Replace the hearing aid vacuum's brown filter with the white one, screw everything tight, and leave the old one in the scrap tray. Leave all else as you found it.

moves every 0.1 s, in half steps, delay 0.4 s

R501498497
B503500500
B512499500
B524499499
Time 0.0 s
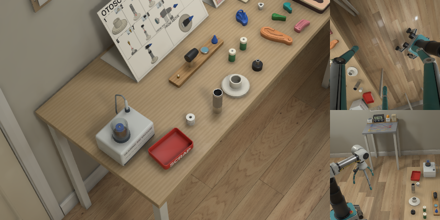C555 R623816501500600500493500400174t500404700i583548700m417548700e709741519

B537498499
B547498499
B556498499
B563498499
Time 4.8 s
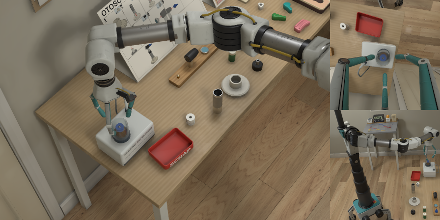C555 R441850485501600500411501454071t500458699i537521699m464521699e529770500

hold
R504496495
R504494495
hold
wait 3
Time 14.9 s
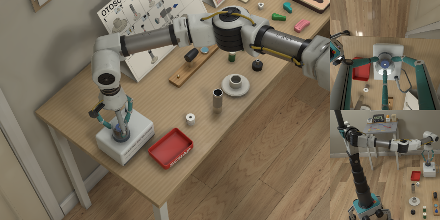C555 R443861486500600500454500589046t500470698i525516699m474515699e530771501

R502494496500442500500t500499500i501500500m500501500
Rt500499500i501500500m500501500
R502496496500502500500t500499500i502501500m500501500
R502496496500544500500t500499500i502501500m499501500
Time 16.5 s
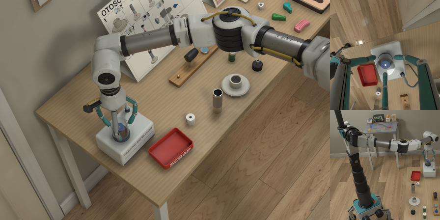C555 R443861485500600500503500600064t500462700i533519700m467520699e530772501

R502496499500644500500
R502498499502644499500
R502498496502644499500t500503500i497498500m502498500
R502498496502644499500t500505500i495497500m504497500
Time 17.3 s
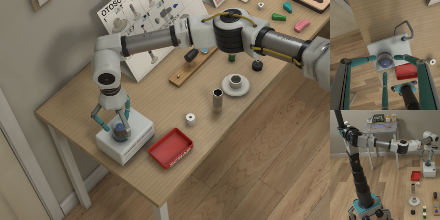C555 R443861486500600500600500495060t500464700i532518700m468519699e531773501

R502498496m504498500
Rt500507498i491495497m507496498
Rt500522494i475486492m522487493
Rt500534489i460478484m536478485
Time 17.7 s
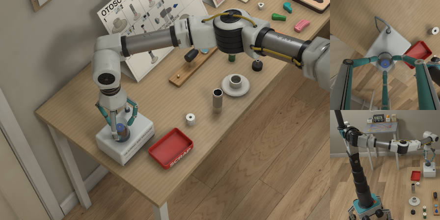C555 R443861486500600500584500445051t500468700i529516700m472516699e531773501

Rt500536487i457475481m541475481
R503496498501476502500t500535488
R504494495501434502500
R505494497501394502500
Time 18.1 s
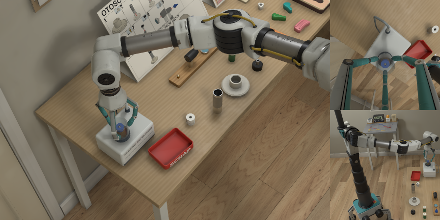C555 R443861486500600500583500445047t500470699i527516699m475515699e530773501

R505494497500370500500
R505492497500360500500
R505492497500356500500
R505492497500356500500
R506492498500356500500
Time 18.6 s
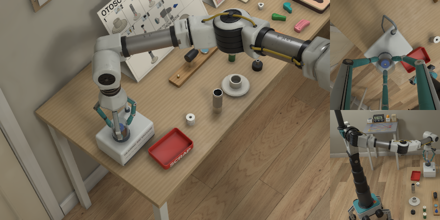C555 R443861486500600500595500469046t500471698i526516699m475515699e531773501

R506492498500356500500
R504492499498356501500i458474482m540474482
R504492499498356501500
R504492499498356501500
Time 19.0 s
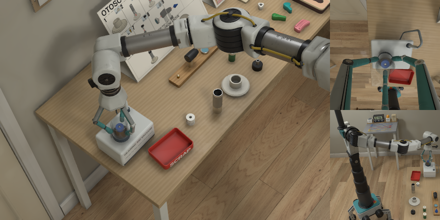C555 R443861485500600500590500545046t500471698i527516699m475515699e531773501

R504492499500356500500
R503492501500356500500
R503492501500356500500i459473482m540473481
R503492501498356501500
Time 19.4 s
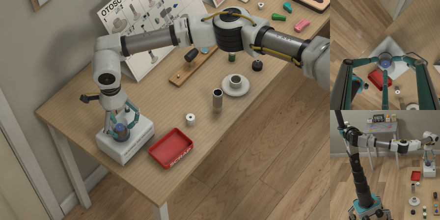C555 R444861486500600500531500595046t500471698i527516699m475515699e531772501

R502492499498356501500
R502492499500356500500
R502492499500380500500
R502492499500422500500
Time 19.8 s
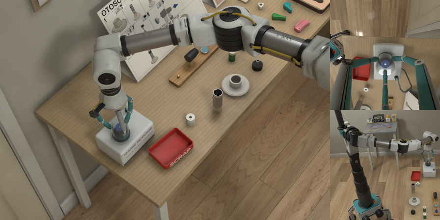C555 R444861486500600500453500588046t500471698i526516699m475515699e531771502

hold
hold
hold
hold
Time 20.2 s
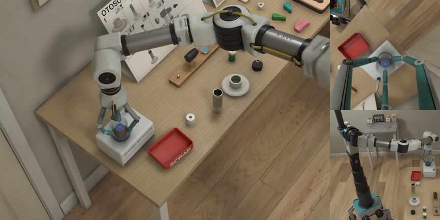C555 R444860486500600500405500530046t500471698i527515699m475515699e531771502

R502480496
R502462496500504500500
R503430498500524500500t500534489m540472481
R506408501500548500500
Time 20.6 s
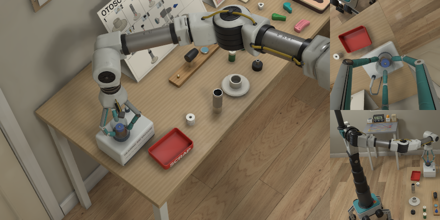C555 R444860486500600500401500514046t500471698i527515699m475515699e531771502

R516398518500578500500
R533402540500598500500
R555432569502614499500
R571462590500624500500e569480565
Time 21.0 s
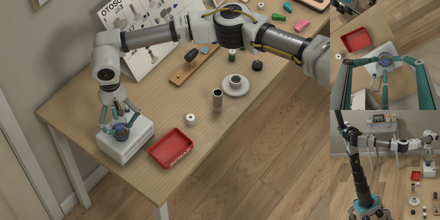C555 R444856486500600500402500517046t500471698i526515699m475515699e531769503

R578488602499632498500
R582500607499636498500
R582508607499638498500
R582516604500640500500
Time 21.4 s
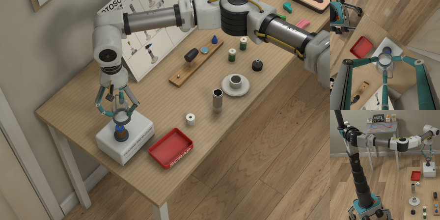C555 R447841491500600500421500561046t500471698i526515699m475515699e536763509

R577536596500640500500
R568558585502640499500
R551588563502636499500
R533610540502632499500
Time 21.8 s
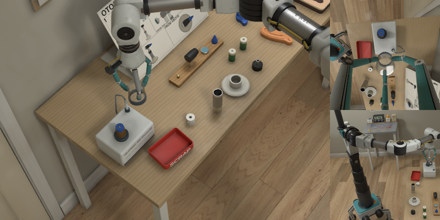C555 R460840508500600499483501599046t500471698i526515699m475515699e549761519

R518620520500624500500i460472482m540471480
R510622508500616500500
R506612501501598502500
R503600498503576501500
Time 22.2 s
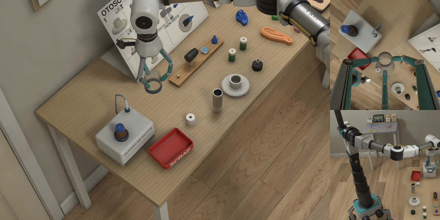C555 R471848523500600500557500582046t500471698i526515699m475515699e560763525

R503582498503548501500
R502566496
R503546498
R502532496t500526493i469479488m531478487
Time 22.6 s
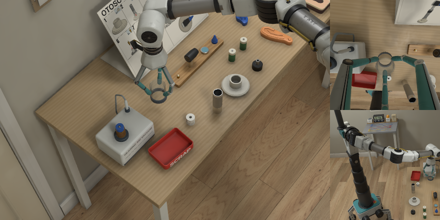C555 R473868526500600499595500530046t500470698i526515699m475515699e559771523

Rt500509498i489493497m511492497
Rt500499500i501500500m499500500
Rt500499500i501500500m499501500
R503498498500498500500t500499500i501501500m499501500
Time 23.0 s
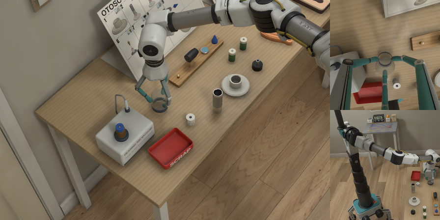C555 R473881526501600500600499510046t500470698i526515699m475515699e557776521

Rt500499500i501501500m499501500
Rt500495500i505503500m494503500
Rt500489500i508504500m491505500
hold
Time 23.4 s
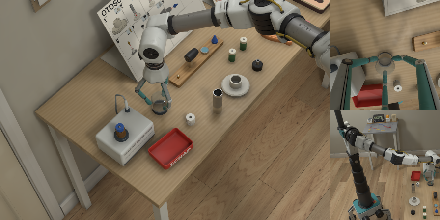C555 R473883526500600500600500510051t500468699i528516699m473516699e557777520

Rt500496500
hold
R502490499t500501501e497494499
R502478499
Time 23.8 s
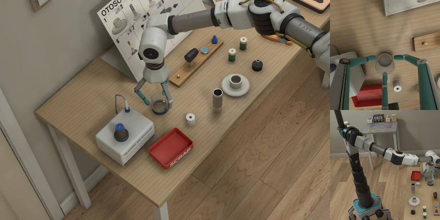C555 R473883526500600500599500511067t500459699i534520699m466520699e557777520

R502458499
R501438497
R502418496500510500500
R500400493500528500500
R496388486500554500500t500506500i495498501m504497501
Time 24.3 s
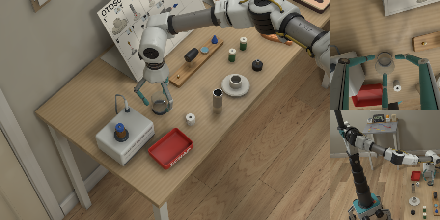C555 R473882526500600500599500511071t500458700i536521699m464521699e557776520

R485384474500582500500t500511500i491495501m509495501
R472394456500604500500t500512500i490494500m510494500
R456410436500622500500t500504499i495497499m505497499
R444432417500632500500t500515496i481489495m518489495
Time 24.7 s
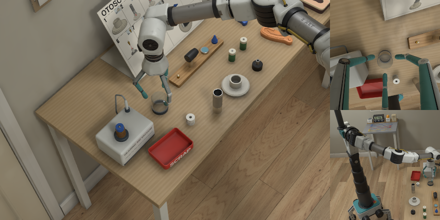C555 R473871526500600500600500506071t500458700i536521699m464521699e559771523

R437452407500640500500t500501500i499500500m501499500
R433468401500646500500t500511498i488493497m513493497
R430476400500648500500t500495502i507504502m494504502e422502446
R432482399500650500500t500496501e418500441
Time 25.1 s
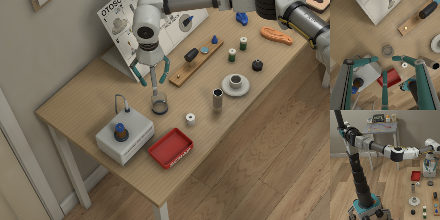C555 R469854521499600500590500456048t500470700i527515699m473515699e558766524

R435484404500648500500
R440488412500644500500
R448494424500638500500
R459504438500630500500
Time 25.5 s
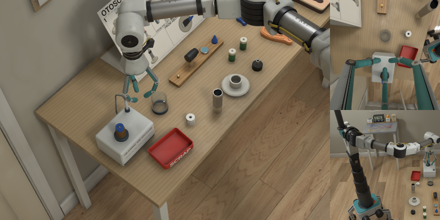C555 R458848506500600500532500405026t500479698i517509697m484509697e547766517

R472518454500622500500
R483524470501598502500
R492524484501566502500
R497516492501534502500
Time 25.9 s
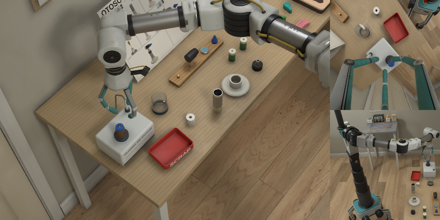C555 R448847492500600500454500411042t500472699i524514699m476514699e535766508

hold
hold
R503498498500502500500
hold
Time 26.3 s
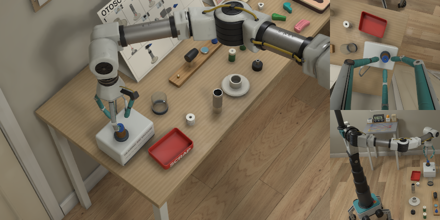C555 R443850486501600500413501451042t500472699i524514699m476514699e531768503

hold
R503512498500504500500
R502526496500506500500
R502536496500508500500
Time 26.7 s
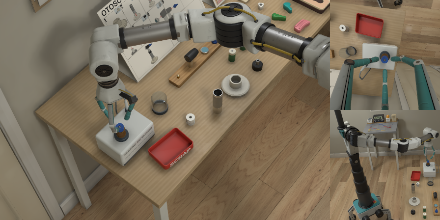C555 R443852486500600500410501457042t500472699i524514699m476514699e531769502

R501538497500508500500t500502500i498499500m501499500
R503530498t500504500i496498500m503498500
R503522498t500504500
R503512498t500504500i497498500m503498500
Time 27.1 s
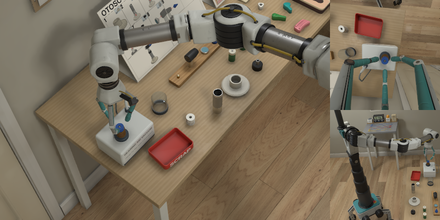C555 R443854486501600500409501459042t500472699i524514699m476514699e531770502

Rt500504500i497498500m503498500
Rt500504500i497498500m503498500
Rt500504500i497498500m503498500
Rt500504500i497498500m503498500
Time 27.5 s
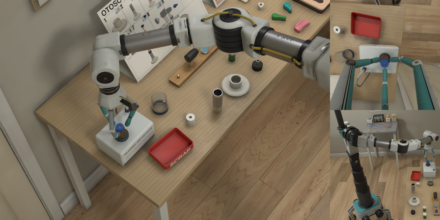C555 R443859486501600500408501462034t500476699i520512699m479512699e530772501

Rt500500501i497498500m503498500
Rt500499500i497498501m503498501
Ri496498501m499501501
R502496499500490500500t500505499i497498499m504498499
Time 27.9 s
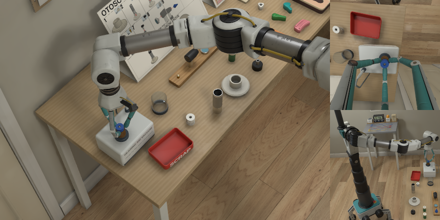C555 R443860486501600500408501462025t500481699i517509699m483509699e530773501

R503496498500474500500t500511497i490495496m511494496
R502496499500448500500t500512497i489494495m513493495
R503496498501422502500t500510497i489493495
R502496499499398503500
R502496499498378501500m511494496
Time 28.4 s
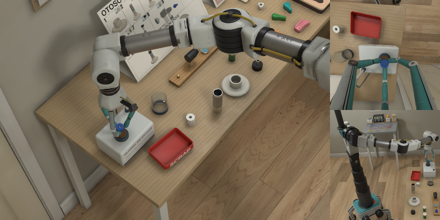C555 R443860485501600500409501460022t500482700i514508700m484509700e530773501

R502496499500364500500
R502496499500358500500
R502496499501354502500t500511496i487492495m512493495
R502496499500354500500t500513496i485491494m514492495
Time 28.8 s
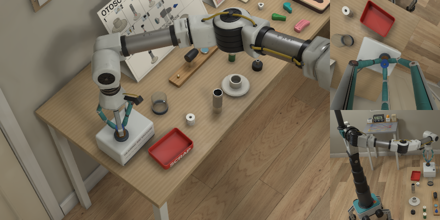C555 R443860486500600500434500425020t500483699i514508699m485509699e531772501

R502496499500354500500t500514496i483490494m516490494
R501496497500354500500t500513496i483490493
R501496497500354500500
R501496497501354502500
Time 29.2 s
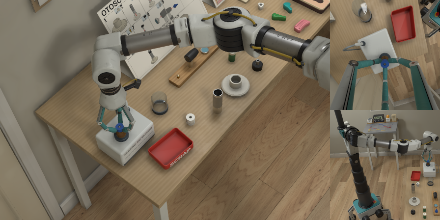C555 R444860486500600500506500400020t500483699i514508699m486509699e531772501

R501496497501354502500
R501496497500354500500
R501496497500354500500
R501496497500354500500
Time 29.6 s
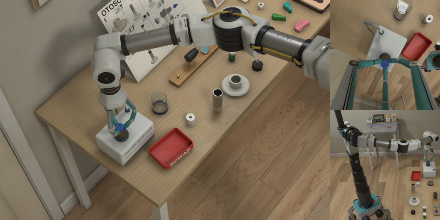C555 R443860486500600500576500435020t500484699i514508699m486510699e530771501

R501494497500354500500
R501494497500354500500
R501496497500354500500
R502496496500354500500
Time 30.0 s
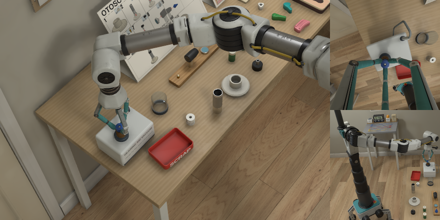C555 R443860486500600500599500511020t500484699i514509699m485510699e530771501

R502496496498354501500
R502494496498354501500
R502494496500354500500
R502494496500354500500
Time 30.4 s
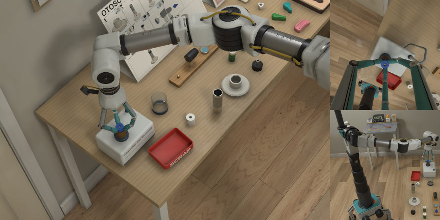C555 R443860486500600500561500579020t500484699i513509699m485510699e530771501

R502496496500354500500i485490494m518490493
R503496498500354500500
R503496498500352500500
R502494499500352500500
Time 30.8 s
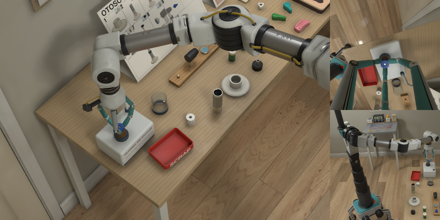C555 R443860486500600500484500599020t500484699i513509699m485509699e530770501

R501494497500376500500t500507498i492495497m509495497
R501496497500420500500t500501500i499500500m499500500
Rt500499500i501501500m499501500
Ri501501500m499501500
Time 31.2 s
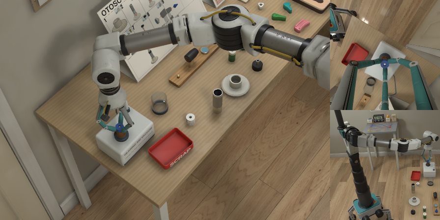C555 R443860486500600500417500556020t500484699i513508699m485509699e530770501

R502496499500524500500t500499499i502501500m499502500
R503496498500570500500t500499499i503502500m498502500
R503496498500614500500t500495500i506503500m496503500
R503498498500638500500t500494500m496502500
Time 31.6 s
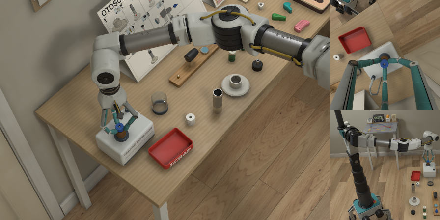C555 R443860485500600500401500515024t500481700i514509699m483510700e530770501

R503498498500648500500t500496501i504502500
R503498498500650500500m499500500
R503496498500650500500i501500500
R503496498501650502500
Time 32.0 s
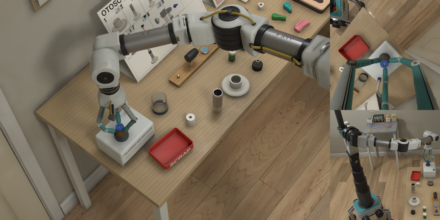C555 R443859485500600500414501551032t500477699i519512699m480512700e530770501

R503496498501650502500
R503496498500650500500
R503496498500652500500e496496498
R502498499500652500500
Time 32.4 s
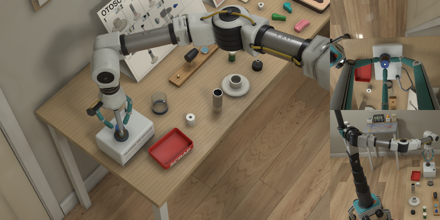C555 R443860485500600499479501598037t500475700i521513699m478513700e530771501

R501498497502650499500
R502496496500650500500
R502496496500650500500
R503496498500652500500
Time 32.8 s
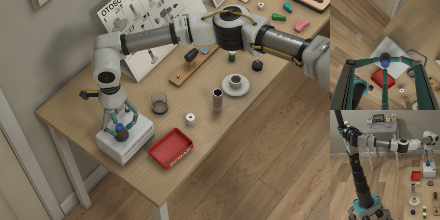C555 R443860486500600500559500581037t500475700i521512699m478513700e530771502

R503498498500652500500
R503498498500652500500
R502498496500650500500
R502496499502650499500
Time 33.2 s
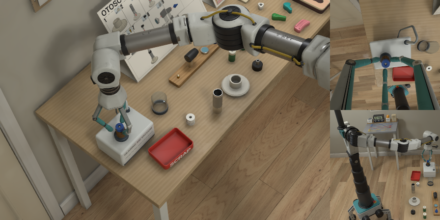C555 R443860485500600500599500511037t500475700i521512699m478513700e530770501

R502496499502650499500t500506500i496498500m505497500
R503496498500650500500
R503498498500626500500t500506500m505497500
R503498498500582500500t500506500i496498500m505497500
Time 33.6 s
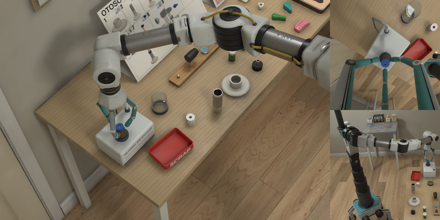C555 R443860485500600500574500433037t500475700i521512699m478513700e530771501

Rt500506500m505497500
Rt500500499i496498501m505497500
R502496496t500505498i496498499m504497498
Rt500511496i490494496m510493495
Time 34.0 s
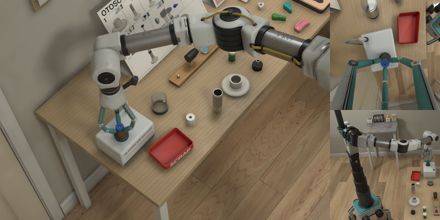C555 R443860486500600500506500400026t500481700i518510699m484510700e530771501

Rt500517495i484491493m516490493
Ri484490493m517490493
R502496496500492500500
R504496495500454500500
R504496495500408500500
R504494495500372500500
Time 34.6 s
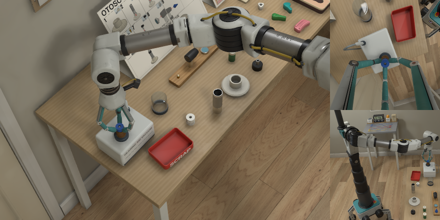C555 R443860486500600500496500400020t500483699i515509699m487508699e530771501

R504494495500356500500
R504496495500352500500
R506496494500350500500
R506496494500348500500i485488493
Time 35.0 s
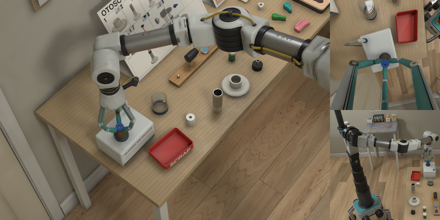C555 R443860486500600500515500401020t500483699i515509699m487508699e530771501

R507494496500348500500
R505494497500348500500
R506494498500350500500t500515495i483489493m514490494
R506496498500350500500
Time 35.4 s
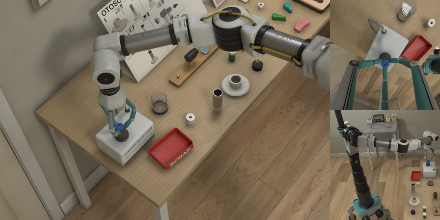C555 R443860485500600500582500443020t500483699i515509699m487508699e530771501

R504496499498350501500
R504496499500348500500
R503494498500348500500
R503494498500348500500
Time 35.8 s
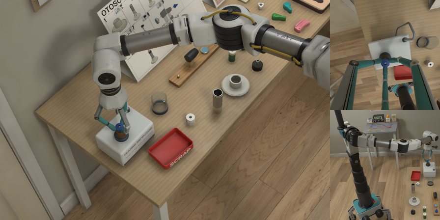C555 R444860485500600500597500523020t500483699i516509699m488508699e530771502

R503494498500350500500
R502494499500350500500
R502494499500350500500
R502494499500348500500
